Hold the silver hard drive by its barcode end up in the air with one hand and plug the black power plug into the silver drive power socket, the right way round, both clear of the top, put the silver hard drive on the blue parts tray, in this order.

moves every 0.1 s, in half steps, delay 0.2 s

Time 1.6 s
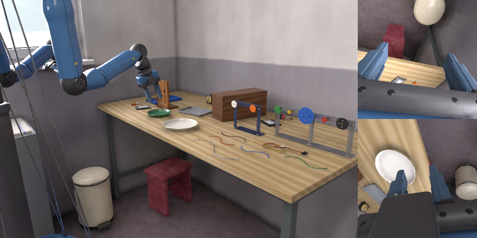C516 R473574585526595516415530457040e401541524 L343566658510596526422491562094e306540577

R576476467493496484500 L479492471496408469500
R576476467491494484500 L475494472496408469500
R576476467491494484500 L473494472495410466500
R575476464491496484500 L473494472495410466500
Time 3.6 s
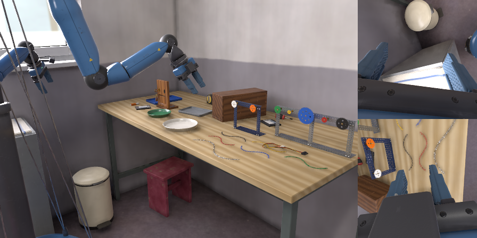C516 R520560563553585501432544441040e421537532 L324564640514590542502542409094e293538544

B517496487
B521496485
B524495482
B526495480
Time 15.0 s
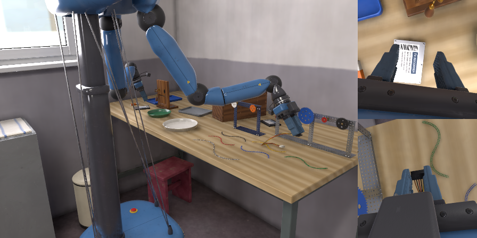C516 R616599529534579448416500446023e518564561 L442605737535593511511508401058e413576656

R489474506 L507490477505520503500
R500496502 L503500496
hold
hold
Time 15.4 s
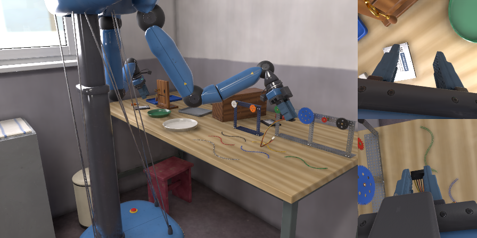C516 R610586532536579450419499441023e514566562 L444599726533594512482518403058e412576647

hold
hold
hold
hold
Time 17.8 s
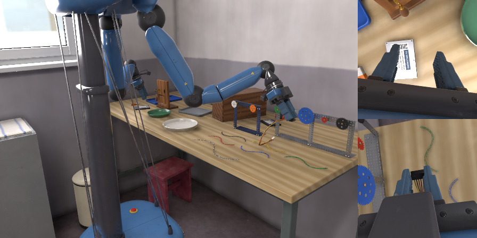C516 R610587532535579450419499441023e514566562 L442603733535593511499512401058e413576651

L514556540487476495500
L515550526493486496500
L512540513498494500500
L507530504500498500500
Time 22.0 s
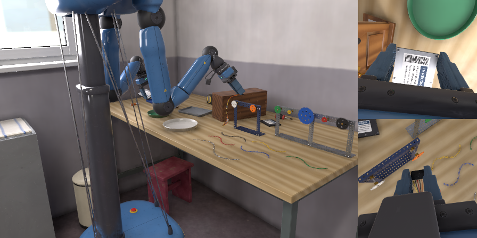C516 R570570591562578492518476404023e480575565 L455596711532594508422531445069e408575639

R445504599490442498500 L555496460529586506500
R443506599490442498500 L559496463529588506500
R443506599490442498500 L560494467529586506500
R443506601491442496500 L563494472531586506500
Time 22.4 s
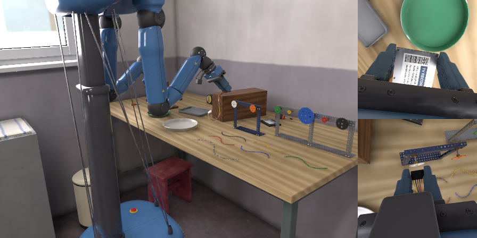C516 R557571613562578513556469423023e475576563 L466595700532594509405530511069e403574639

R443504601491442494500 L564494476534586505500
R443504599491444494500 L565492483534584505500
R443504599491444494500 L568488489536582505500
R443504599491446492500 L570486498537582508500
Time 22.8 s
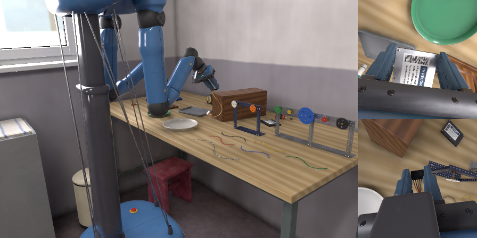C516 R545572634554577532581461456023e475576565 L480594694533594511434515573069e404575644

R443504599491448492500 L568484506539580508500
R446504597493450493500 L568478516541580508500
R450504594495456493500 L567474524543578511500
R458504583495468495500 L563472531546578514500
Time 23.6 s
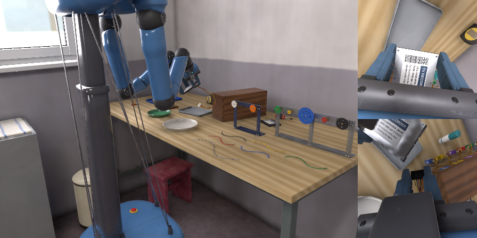C516 R523574674534578553585450519023e480573581 L510585700538589525549457576069e425575657

R496500522 L530470541539554518500
R497500514 L518482524524532511500
L505492507
hold
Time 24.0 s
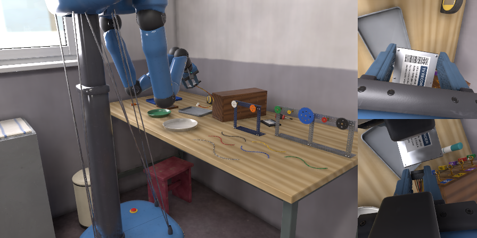C516 R522575682533578554584450520023e481572586 L519578710540585535583450526069e435572661

R498498498
hold
hold
hold
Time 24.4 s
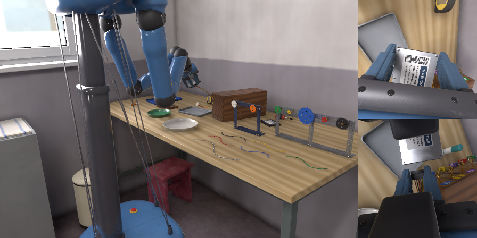C516 R522575682533577554584450520023e481572586 L520577711541584536584450520069e436572662

hold
hold
R501502504
R502504511
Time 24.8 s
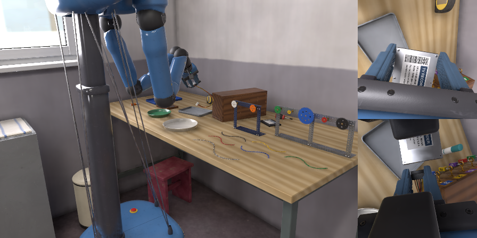C516 R522575682533578554584450520023e481572586 L520577711541584536584450520069e436572662

R502502511
R500502510502498500500
R498502508
R499500506
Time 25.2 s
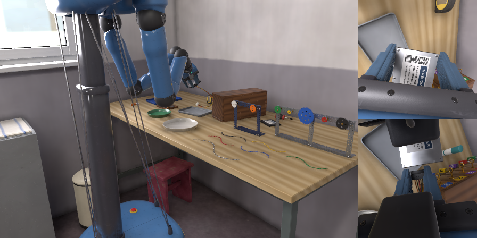C516 R522576684533578554584450520023e481571587 L520577711541584536584450520069e436572662

R497498505
R497498505
hold
hold
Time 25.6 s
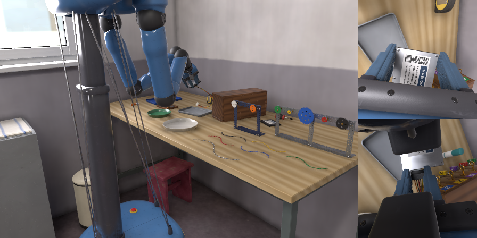C516 R522576685532577555584451521023e481571588 L520577711540584537584450521069e435572661

hold
hold
hold
hold
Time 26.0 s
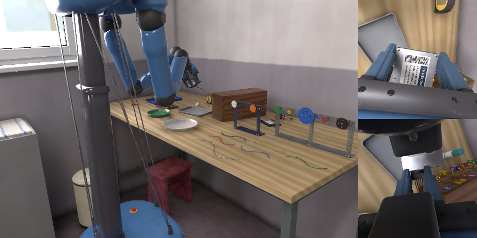C516 R522576686532577555584451520023e481571588 L520577711540584536584450520069e436572662

hold
R498500508
R497500514
R497500516504498501500
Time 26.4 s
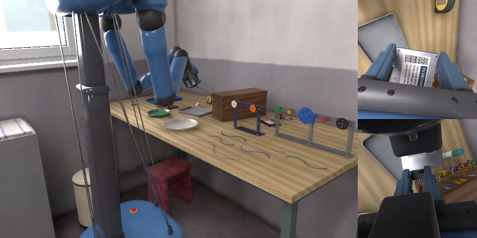C516 R522576686532577555584451520023e481571588 L520577711540584536584450520069e436572662

R496500518
R496500520506496501500
R496500520
R496500522508496500500
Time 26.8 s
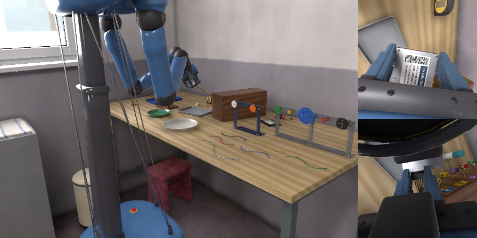C516 R522576688532577555585451520023e482571590 L520577712540583538584450520069e435572662

R495500524
R496500520506496501500
R497498516
R498496508504498501500
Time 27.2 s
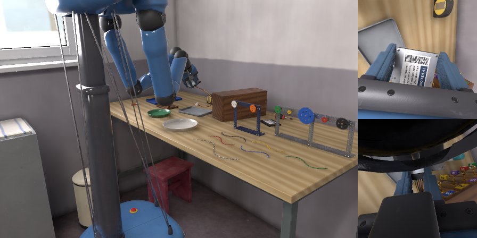C516 R521577689532577556584450520023e482571590 L519577713540583539584450520069e435572662

R498494500
R499494494500500498500
R500494490
R500496490500500500500
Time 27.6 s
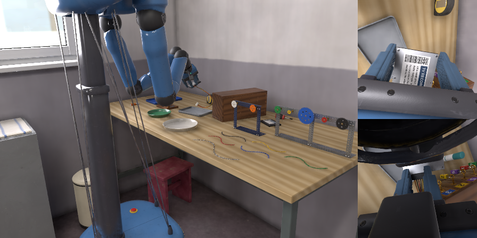C516 R521576688532577556585451520023e482571590 L520577712540584538584450520069e435572662

R502498492
R502500498
R502500502
R500500502
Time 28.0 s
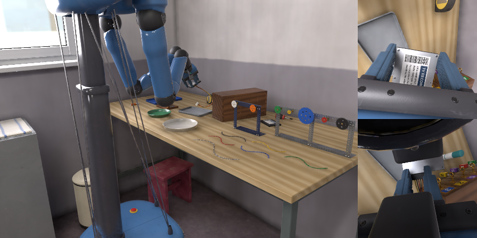C516 R522576687532577555584451521023e481571589 L520577710541584536584450521069e436572662

hold
hold
R500498500
hold
hold
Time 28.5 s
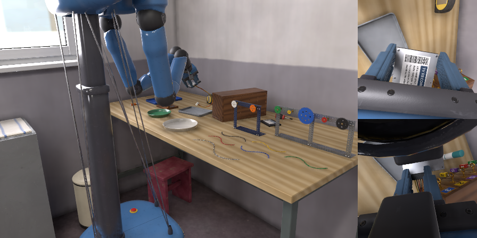C516 R521576687532577555585451520023e482571589 L520577711541584536584450520069e436572662

R500498502500500498519
hold
hold
hold
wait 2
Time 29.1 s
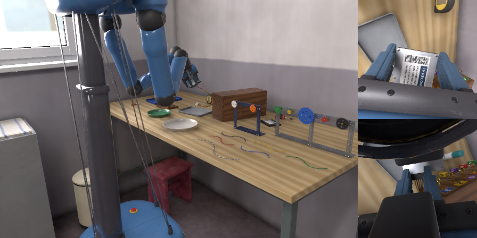C516 R521576687532577555584450521023e482571589 L520577711541584536584450521069e435572662

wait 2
R500500500
hold
R497490485
R491472463
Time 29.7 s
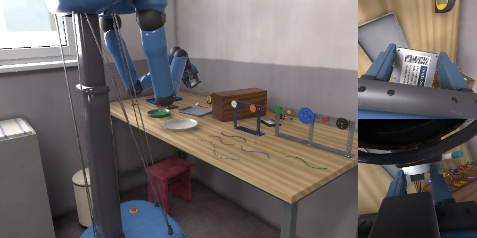C516 R522576687532577555584450520042e481571589 L520577711540584536584451520069e435572661

R493460435
R502456402
R507460393 L492496511493486494500
R508472412 L479490532484462487500
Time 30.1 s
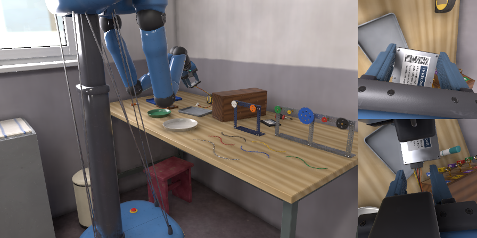C516 R520571680532577555584450520042e481572585 L520577711540584536584451520069e436572662

R505484444 L469486553475442481500
R502494478 L464488564468426475500
L464490568465418472500
L468488567465418470500
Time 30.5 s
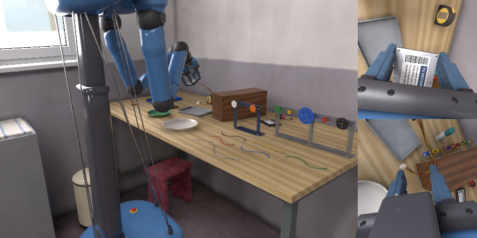C516 R522564660532577556584450520042e479574576 L516575717539584537571447547069e436572664

L470488565467418471500
L471490561467416471500
L472492560467416471500
L473492562468418469500
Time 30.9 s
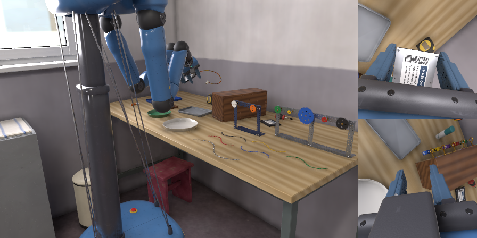C516 R522564660532577555584450521042e479574576 L509573733534587537515456589069e438570671

L475492562468418469500
L475494560469416471500
L475494560469416471500
L476494558470416469500
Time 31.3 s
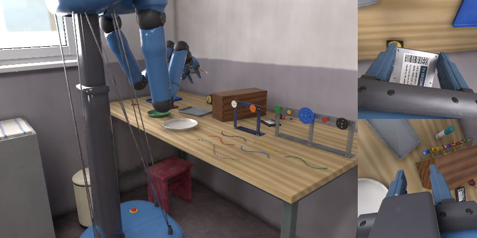C516 R522564660532577555584450520042e479574576 L503572746531589535449485585069e440567679

L476494556470416469500
L476496558471416472500
L476496558471414472500
L474498556469414471500
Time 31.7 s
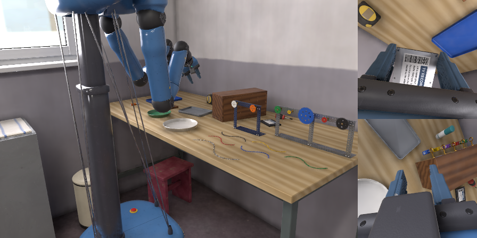C516 R522564660532577555584450520042e479574576 L497571760529590532408517535069e441563688

L474500556469416473500
L474500556471416474500
L475500554471414474500
L473502552470414476500
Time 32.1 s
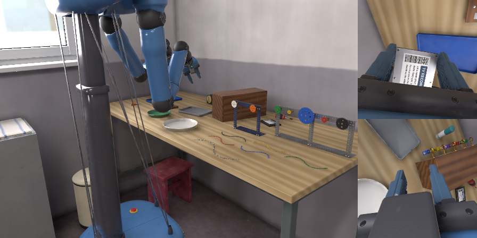C516 R522564660532577555584450521042e479574576 L492571773528592528413537466069e440558697

L471506551470414476500
L470508549470414476500
L466512544470416476500
L466520538470416478500
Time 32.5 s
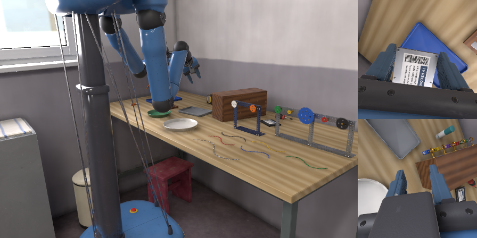C516 R522564660532577555584450520042e479574576 L486573785528593525462534414069e439553705

L469538532469416479500
L472566529469420479500
L487592526478440485500
L510612520491472494500
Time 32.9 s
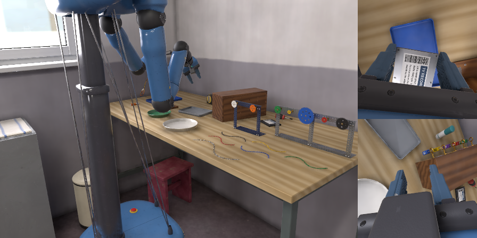C516 R522564660532577555584450521042e479574576 L479578794530593521529512405069e435550711

L520606514
L518584510502500500500
L513552505
L506518499
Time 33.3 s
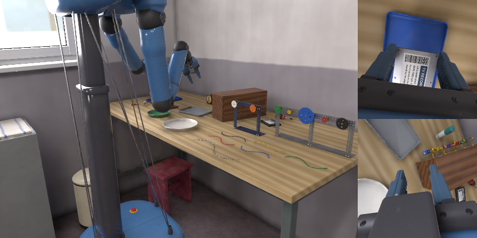C516 R522564660532577555584450521042e479574576 L479601799531593519554499416069e435548712

L502500498
hold
hold
hold
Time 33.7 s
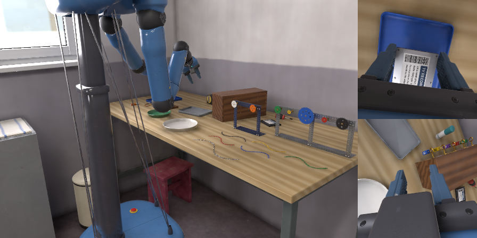C516 R522564660532577555584450521042e479574576 L481608800531593520554500416069e436547713

hold
L503522507
L504544511
L502544509
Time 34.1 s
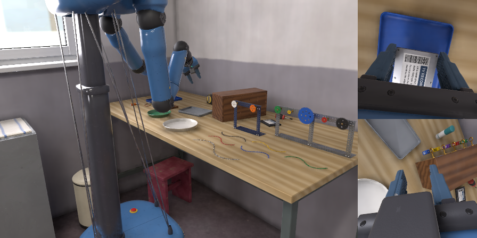C516 R522564660532577555584450521042e479574576 L481608800531593520554500416069e436547713

L501536504
L500528500
L500518500
hold
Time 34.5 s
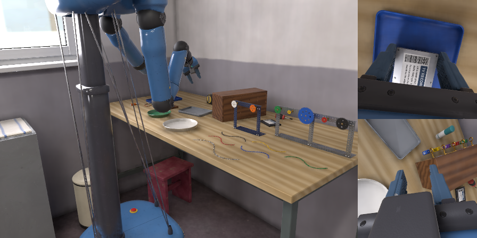C516 R522564660532577555584450521042e479574576 L482618802531593520554500416069e437542717

hold
hold
L498500498
hold
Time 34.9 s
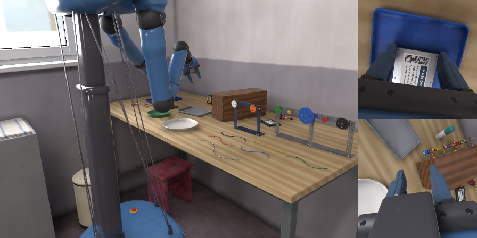C516 R522564660532577555584450520042e479574576 L482620802531593520554500416069e438540719

hold
L500498500500500498513
hold
hold
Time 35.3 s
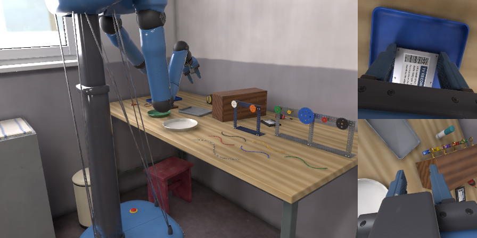C516 R522564660532577555584450521042e479574576 L482620802531593520554500416069e438541718

hold
hold
hold
L500496500
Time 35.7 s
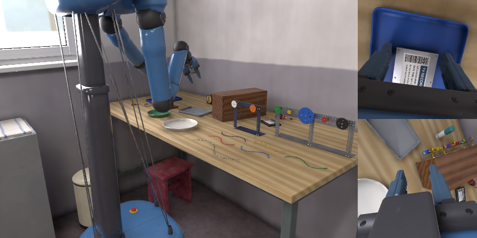C516 R522564660532577555584450520042e479574576 L482620802531593520554500416082e437541718

L500482500
L500462500
L495442497
L489424492
L482406488
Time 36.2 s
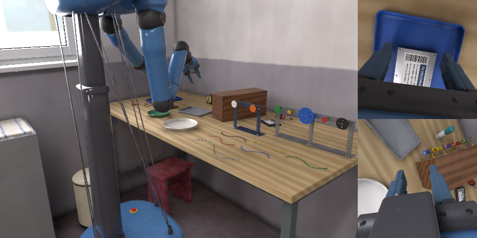C516 R522564660532577555584450521042e479574576 L482616802531593520554500416082e437543717

L478398487
L480408488
L486430489
L493462494
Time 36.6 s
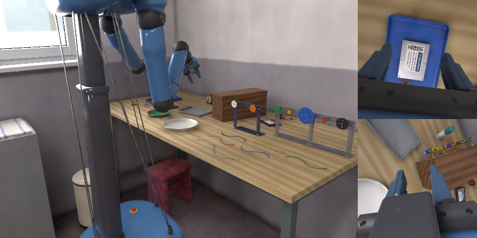C516 R522564660532577555584450521042e479574576 L478596800532593521554500416082e434549712

L498488500
hold
hold
hold
